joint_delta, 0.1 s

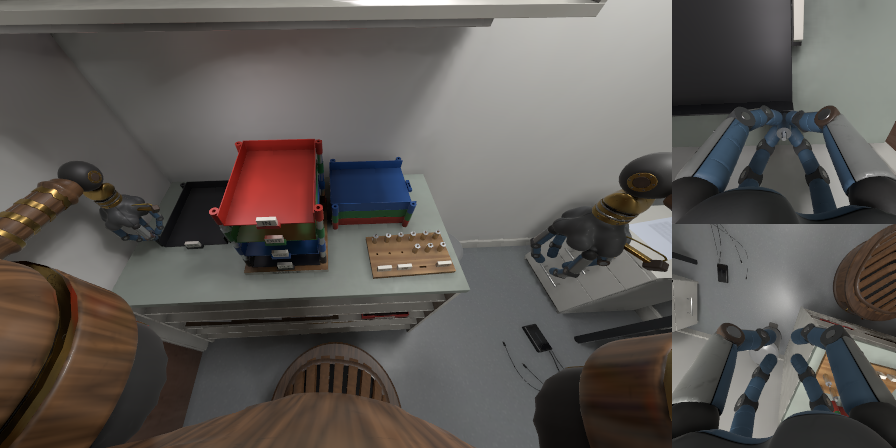R joints 96 89 -92 123 86 -96 -42, 438 -562 212, -9 -9 -99, 35 93 -12, 38, tips 0 -29 179, 28 0 179, 0 29 179, -29 0 179. L joints 94 77 -95 91 -103 84 -131, 502 731 73, 1 0 -100, -63 -78 0, 14, tips 0 17 178, 17 0 178, 0 -16 177, -17 1 177. Torso joints 329. Base. Head 5 54. Camera 105 5 765, 59 6 -81, 9 -100 0

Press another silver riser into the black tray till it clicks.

R501501501501501500500501i500500500m500500500r500501500 L501501499502501500501502t500502500i502500500m500498500r500500500 B500500500
